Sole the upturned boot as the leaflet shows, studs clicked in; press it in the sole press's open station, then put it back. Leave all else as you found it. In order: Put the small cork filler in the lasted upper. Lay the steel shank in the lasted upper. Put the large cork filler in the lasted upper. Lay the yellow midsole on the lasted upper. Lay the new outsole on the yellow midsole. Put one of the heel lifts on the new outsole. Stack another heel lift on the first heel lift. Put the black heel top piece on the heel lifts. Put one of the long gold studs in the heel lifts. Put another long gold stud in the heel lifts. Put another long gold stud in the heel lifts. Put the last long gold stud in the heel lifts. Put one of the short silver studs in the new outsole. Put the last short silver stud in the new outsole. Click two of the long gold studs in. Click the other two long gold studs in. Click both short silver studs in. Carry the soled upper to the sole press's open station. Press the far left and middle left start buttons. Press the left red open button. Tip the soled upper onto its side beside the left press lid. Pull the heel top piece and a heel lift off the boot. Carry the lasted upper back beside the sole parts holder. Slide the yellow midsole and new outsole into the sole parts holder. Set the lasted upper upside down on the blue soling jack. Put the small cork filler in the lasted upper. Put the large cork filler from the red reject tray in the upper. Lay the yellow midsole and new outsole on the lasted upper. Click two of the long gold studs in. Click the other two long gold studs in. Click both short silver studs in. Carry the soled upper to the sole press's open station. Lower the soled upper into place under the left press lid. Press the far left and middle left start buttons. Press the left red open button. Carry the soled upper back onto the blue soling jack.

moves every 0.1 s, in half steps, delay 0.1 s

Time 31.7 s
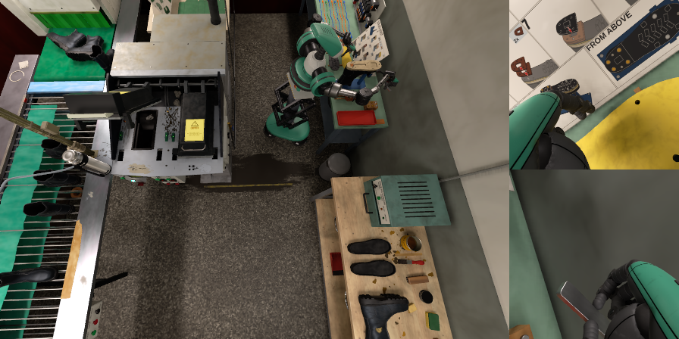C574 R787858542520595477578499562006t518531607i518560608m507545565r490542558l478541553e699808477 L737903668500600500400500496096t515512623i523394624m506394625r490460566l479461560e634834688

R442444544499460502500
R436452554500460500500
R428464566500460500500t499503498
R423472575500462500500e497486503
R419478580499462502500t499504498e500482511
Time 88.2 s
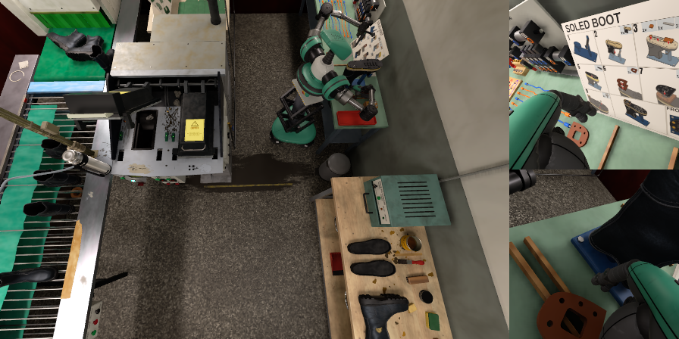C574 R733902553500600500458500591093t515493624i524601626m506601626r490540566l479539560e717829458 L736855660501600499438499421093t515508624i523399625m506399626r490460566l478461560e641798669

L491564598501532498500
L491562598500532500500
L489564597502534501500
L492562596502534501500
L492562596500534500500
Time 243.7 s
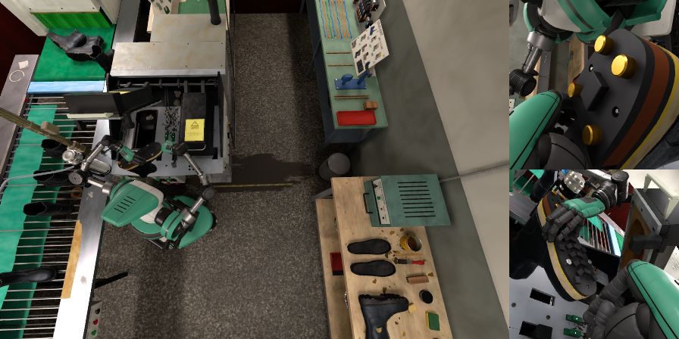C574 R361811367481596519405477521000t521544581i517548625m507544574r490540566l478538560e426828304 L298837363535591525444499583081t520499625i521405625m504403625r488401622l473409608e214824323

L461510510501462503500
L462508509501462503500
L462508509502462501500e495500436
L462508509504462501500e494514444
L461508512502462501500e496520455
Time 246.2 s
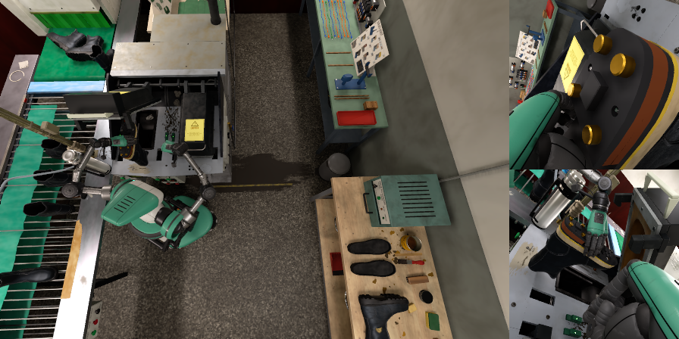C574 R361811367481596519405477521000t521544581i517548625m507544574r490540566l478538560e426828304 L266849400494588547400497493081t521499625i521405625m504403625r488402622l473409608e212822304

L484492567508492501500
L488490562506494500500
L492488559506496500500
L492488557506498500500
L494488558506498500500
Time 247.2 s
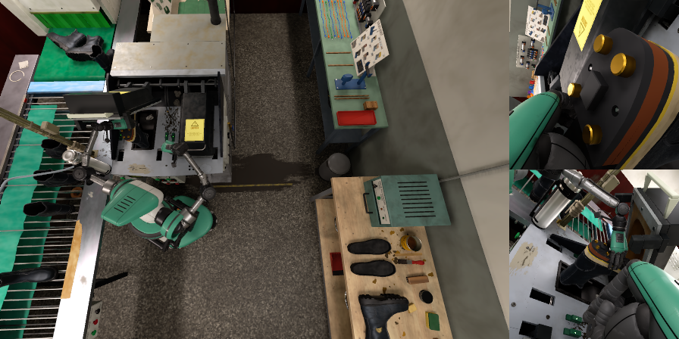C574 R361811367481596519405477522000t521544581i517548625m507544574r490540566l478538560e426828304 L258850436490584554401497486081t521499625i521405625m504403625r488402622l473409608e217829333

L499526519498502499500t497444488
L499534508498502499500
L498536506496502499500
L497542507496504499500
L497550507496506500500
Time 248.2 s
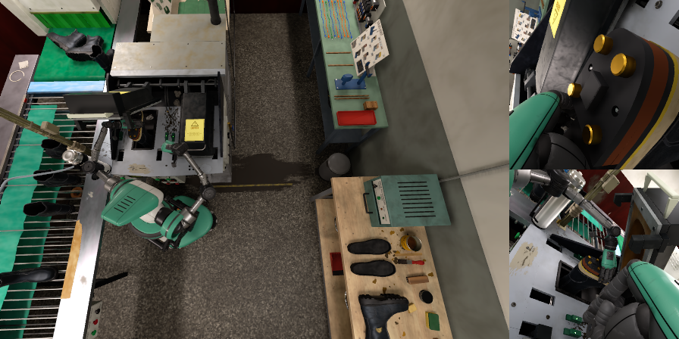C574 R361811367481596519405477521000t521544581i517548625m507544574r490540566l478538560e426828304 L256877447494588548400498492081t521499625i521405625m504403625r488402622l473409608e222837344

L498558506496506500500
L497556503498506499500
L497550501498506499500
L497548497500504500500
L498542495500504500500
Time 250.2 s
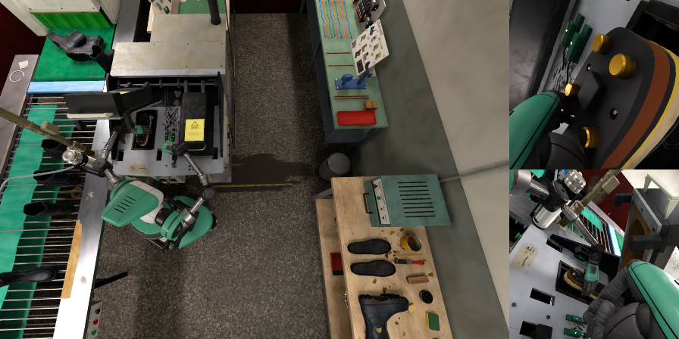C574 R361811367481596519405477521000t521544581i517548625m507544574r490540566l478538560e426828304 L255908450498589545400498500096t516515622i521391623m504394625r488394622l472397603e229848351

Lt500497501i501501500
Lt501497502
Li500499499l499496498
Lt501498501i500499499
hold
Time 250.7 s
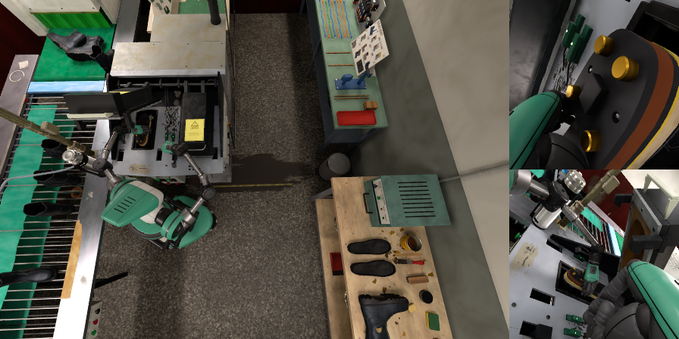C574 R361811367481596519405477521000t521544581i517548625m507544574r490540566l478538560e426828304 L255908450498589545400498500096t515515622i521395624m504394625r488393622l472399604e229848351

Lt501495501
Lt501495502
hold
Lt500496501
Lt500494502
Lt501493502
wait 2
L500498500t500494501
L500474500
L500446500t500494501
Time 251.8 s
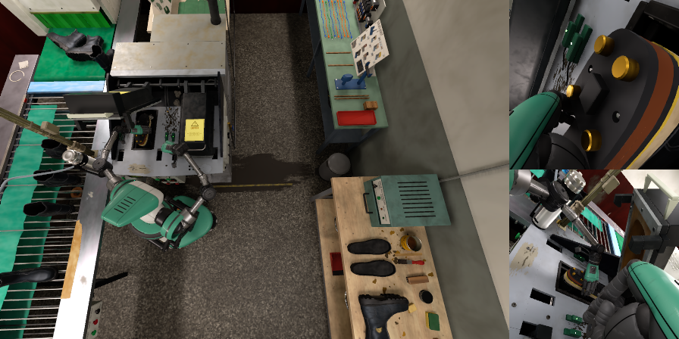C574 R361811367481596519405477521000t521544581i517548625m507544574r490540566l478538560e426828304 L255908450498589545400498500096t515512623i521394624m504394625r488393622l472395602e229848351

L500420500
L501412496t500502500
L513412484500496500500t500505500i500497499
L529422466500492500500
L546442443501486498500
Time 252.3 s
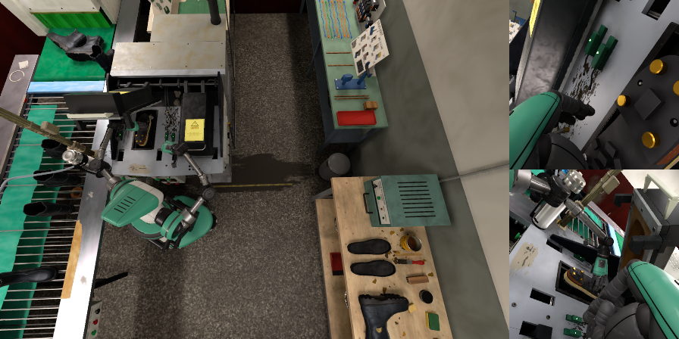C574 R361811367481596519405477521000t521544581i517548625m507544574r490540566l478538560e426828304 L256890449497589545400498499096t515510623i521397625m504394625r488393622l472395602e226843348

L560464425499482497500t500501500
L566478416497480497500e467448437
L567482419497482497500e475456443
L557486432500486496500
L543494446499490497500
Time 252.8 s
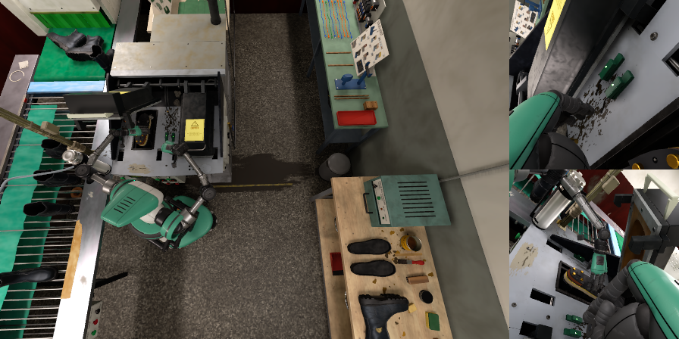C574 R361811367481596519405477521000t521544581i517548625m507544574r490540566l478538560e426827304 L270880431492590543401499483096t515512623i521396625m504394625r488393622l472395602e217829333

L524494473499494497500
L508496490
hold
L500500500500500500500
hold
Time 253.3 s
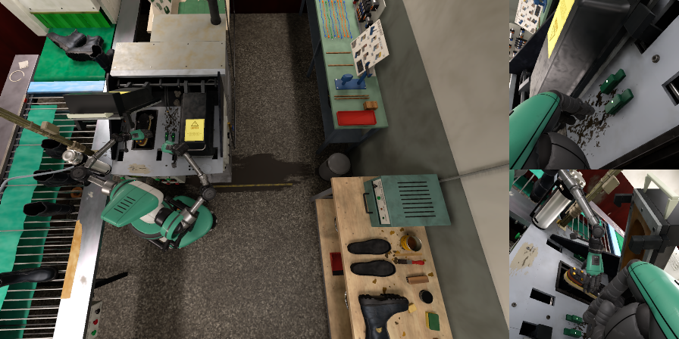C574 R361811367481596519405477521000t521544581i517548625m507544574r490540566l478538560e426827304 L276880424491590542402500478096t515512623i521396625m504394625r488393622l472395602e216825329

hold
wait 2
L499498502
L499498504
hold
hold
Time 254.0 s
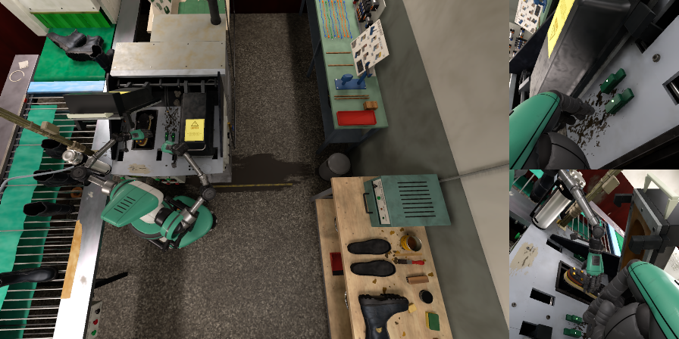C574 R361811367481596519405477521000t521544581i517548625m507544574r490540566l478538560e426827304 L276880424491590542402500478096t515512623i521396625m504394625r488393622l472395602e216825329

hold
B499499502
B498497508
B495494518
B493490528
L499498497 B490485537
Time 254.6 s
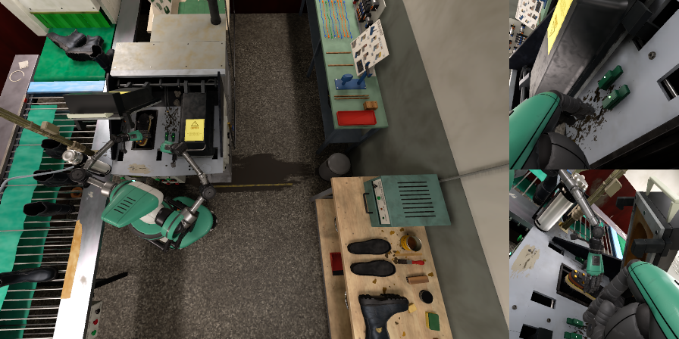C574 R358811367480596518404477518000t521544581i517548625m507544574r490540566l478538560e426827305 L271880421489590542403500475096t515512623i521396625m504394625r488393622l472395602e215825326

B488482546
B486479554
B485476562
B483473568
B481471574
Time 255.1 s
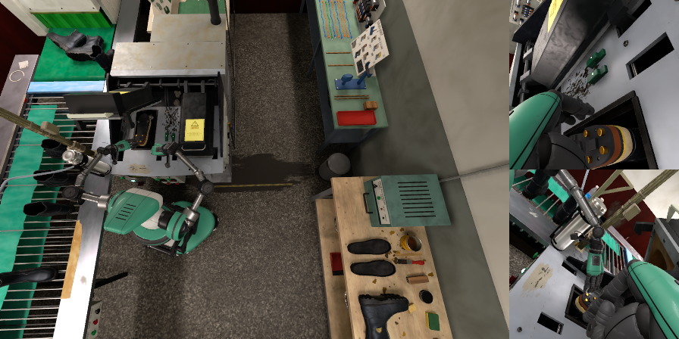C574 R344811360477596514403477500000t521544581i517548625m507544574r490540566l478538560e422827312 L248880398482590539410500457096t515512623i521396625m504394625r488393622l472395602e211825296

B480469578
B480468582
B480467585
B480466586
B479466586
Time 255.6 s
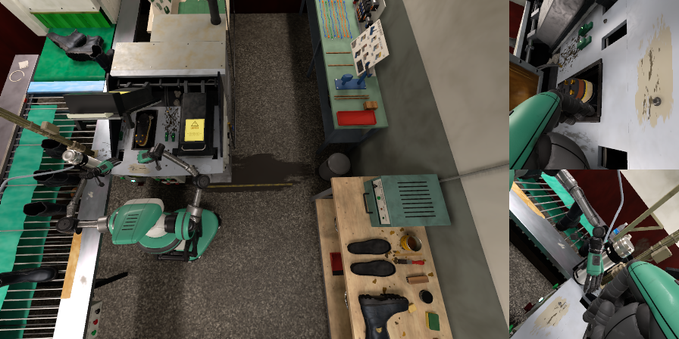C574 R325811346474596507407477472000t521544581i517548625m507544574r490540566l478538560e414827322 L222880354471590532426500433096t515512623i521396625m504394625r488393622l472395602e216825248

B479467585
B480468583
B481469579
B481470575
B482473570
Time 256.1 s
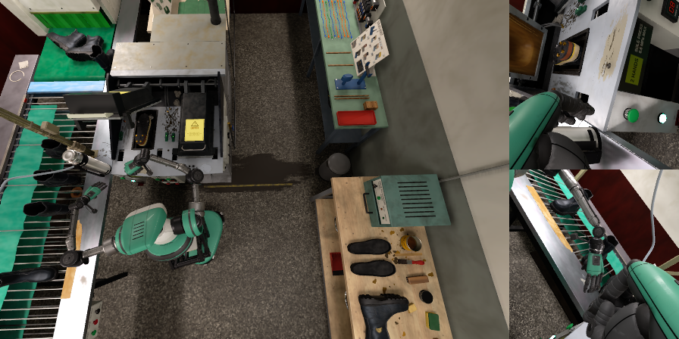C574 R311811326473596500419477446000t521544581i517548625m507544574r490540566l478538560e402827330 L210880305463590523448500414096t515512623i521396625m504394625r488393622l472395602e235825200

B484475564
B486478556
B488481548
B490485539
B492489530
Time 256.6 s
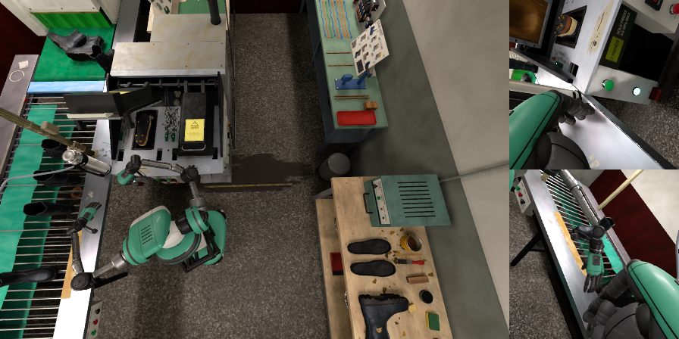C574 R305811311474596494432477431000t521544581i517548625m507544574r490540566l478538560e393827333 L211879269459590515467500406096t515512623i521396625m504394625r488393622l472395602e258825170

B495493521
B497496511
hold
hold
hold
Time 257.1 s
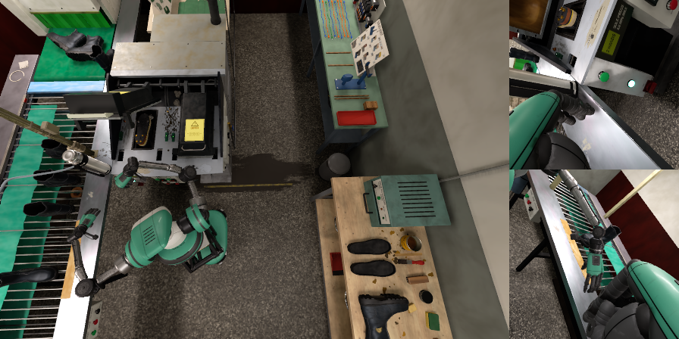C574 R304811307474596493435477427000t521544581i517548625m507544574r490540566l478538560e390827333 L212880260459590512472500404096t515512623i521396625m504394625r488393622l472395602e266825162

hold
R500504500 L501502503
R499526502506504502500 L503520519503494499500
R497556507511510504500 L507544537505486498500
R497584512514514508500 L510566556510480497500
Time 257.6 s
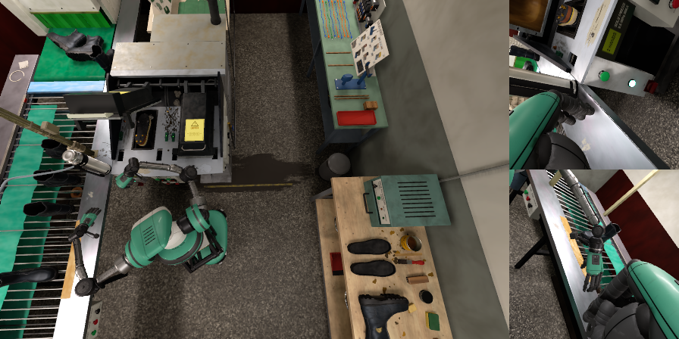C574 R303814307473596496434478428000t521544581i517548625m507544574r490540566l478538560e391829334 L212882262459590512475501403096t515512623i521396625m504394625r488393622l472395602e265825163

R497598514516518509500 L510576566510476497500
R497604512518518509500 L512582572512474496500
R496606511520518510500e554552511 L512584572512474496500
R496608511520518510500e553548506 L513584570512474498500
R495606513520518510500 L513584570512474498500
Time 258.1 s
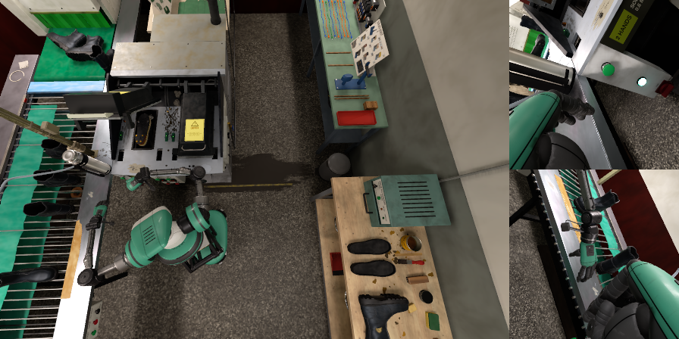C574 R302840312466593515425483436000t521544581i517548625m507544574r490540566l478538560e402843338 L214903279460591511496511401096t515512623i521396625m504394625r488393622l472395602e258836172

R495606513520518510500 L511582571512472498500
R496608511520518510500 L512584572510472496500
R496608511520518510500 L511584571512474498500
R495606513520518510500 L511582571512474498500
R495606513520518510500 L508572572509478499500
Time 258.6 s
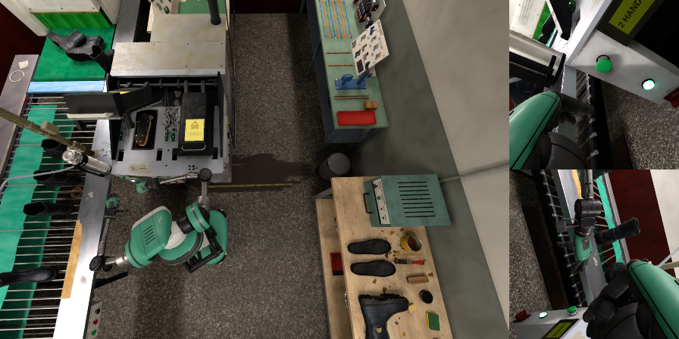C574 R300867316462585536417486447000t521544581i517548625m507544574r490540566l478538560e413855337 L217924298460591511519520404096t515512623i521396625m504394625r488393622l472395602e254858188

R495606513520518510500 L506558576507484498500
R495608513520518510500 L502544576
R494608515520518510500 L500532575502496501500
R492608514520518510500 L499522568
R492606514522518511500e505568461 L499516558
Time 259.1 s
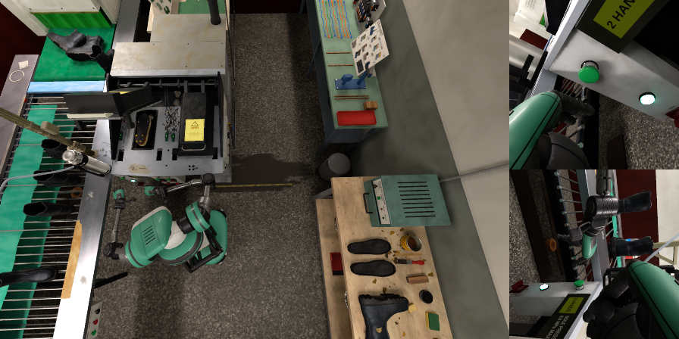C574 R298895320463574556410486459000t521544581i517548625m507544574r490540566l478538560e417871331 L218936317460591511529523407096t515512623i521396625m504394625r488393622l472395602e259876207

R493606517520518510500e504564457 L499506534
R494602521518516509500e503560454 L499500513
R496592526514512508500e503548460
R498580532510508506500
R499562536 L500500500
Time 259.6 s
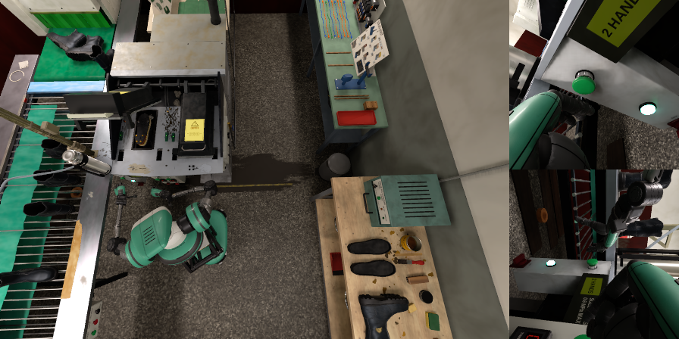C574 R296920326466563570406484469000t521544581i517548625m507544574r490540566l478538560e418887321 L217937323460591511529524407096t515512623i521396625m504394625r488394622l472395602e261879215

R497546533502502501500
R497524523
R499510508
hold
hold
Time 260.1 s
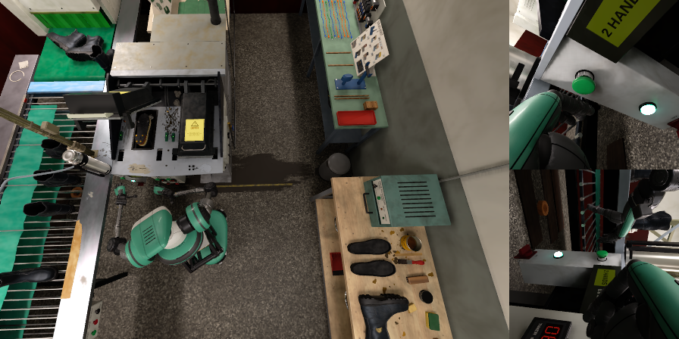C574 R296929332466561571406483470000t521544581i517548625m507544574r490540566l478538560e418890318 L217937323460591511529524407096t515512623i521396625m504394625r488394622l472395602e261879215

hold
hold
hold
R497498501
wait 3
R496484509 L500496504
R494470519 L501494509498500499500
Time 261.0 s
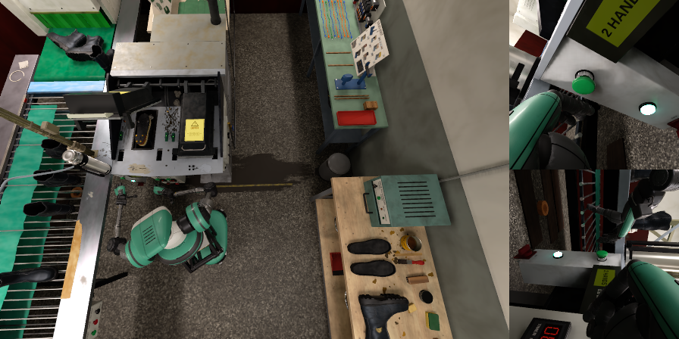C574 R295928332466561571406483470000t521544581i517548625m507544574r490540566l478538560e418890318 L217937323460591511529524407096t515512623i521396625m504394625r488394622l472395602e261879215

R492460531 L500492515
R492464536 L499492523
R493476538 L499494534
R497492535 L500498543
R500498532 L499500540
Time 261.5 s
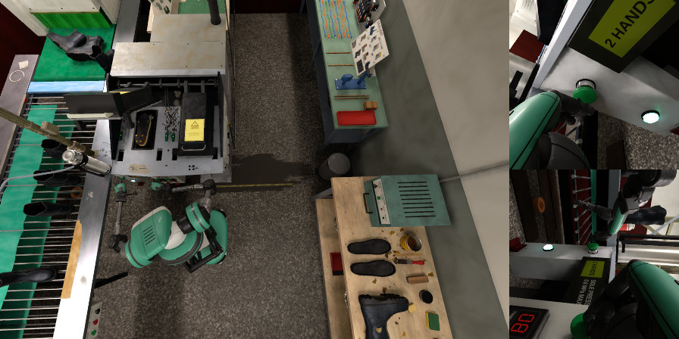C574 R293921340466561571406483470000t521544581i517548625m507544574r490540566l478538560e417885322 L217936329460591510529523407096t515512623i521396625m504394625r488393622l472395602e262879220

R501500530i500499500 L501500530
R500500526 L500500515
Ri500501500 Li500496499
Li500495498m500496499
Li500494498m501495499
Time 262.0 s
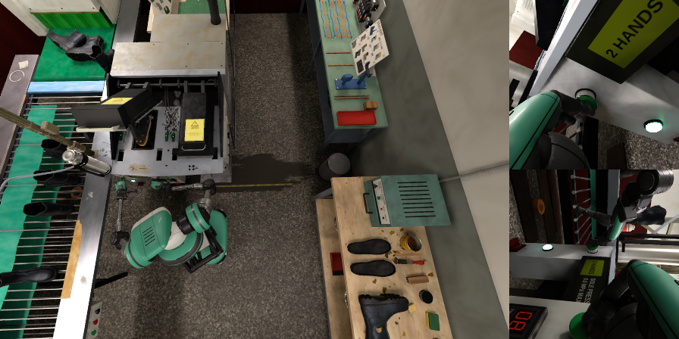C574 R293921342465562570407483469000t521544580i518545624m507544574r490540566l478538560e417884323 L217936334460591510529523407096t515512623i521398625m504397626r488394622l472395602e264879227

Ri499501500 Li500493498m501494499
Li501493497
Li501492497m501494499
Ri499502501 Lm501494499
Li501491497
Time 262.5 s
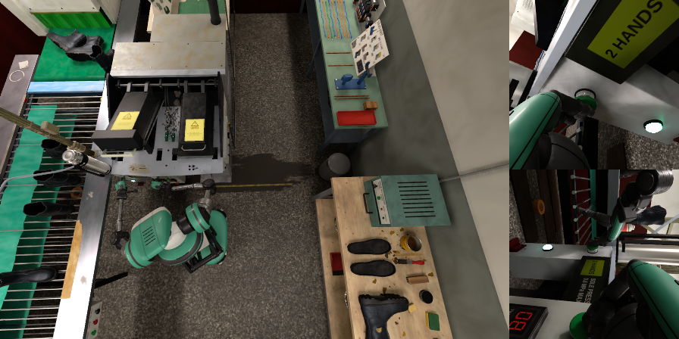C574 R293921341465562570407483469000t521543580i518545623m507544574r490540566l478538560e417884323 L217936334460591510529523407096t515512623i521397625m504395626r488393622l472395602e264879227

Ri499503501 Li501491497m501494499
Ri499505501 Li501491496
Li501491496m501494498
R503500525 L501498509i501490496
Ri499504501
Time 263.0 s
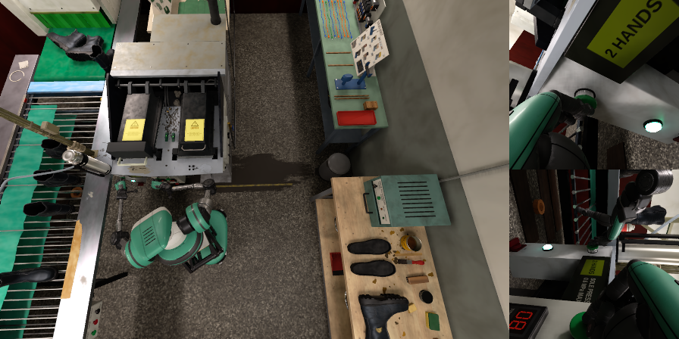C574 R293921342465562570407483469000t521544580i518546624m507544574r490540566l478538560e417884323 L217936334460591510529523407096t515512623i521396625m504394625r488394622l472395602e264879227

hold
Li501490496
Ri498504501 Li501490496
Li501489496
Ri498505501 Lm502495499
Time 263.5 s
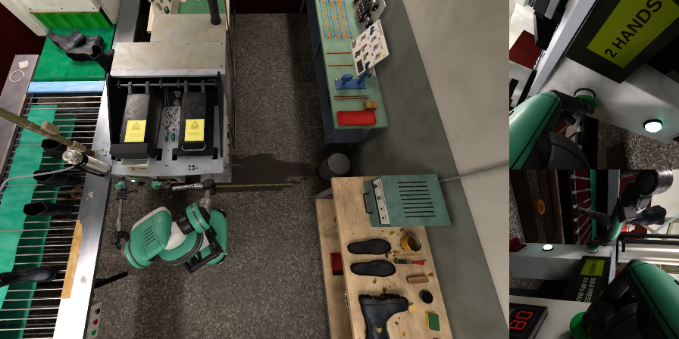C574 R293921341465562570407483469000t521544580i517546624m507544574r490540566l478538560e417884323 L217936333460591510529523407096t515512623i521395625m504393625r488394622l472395602e264879227

hold
hold
Li500489495m501496499
Ri498505501
Ri498506501
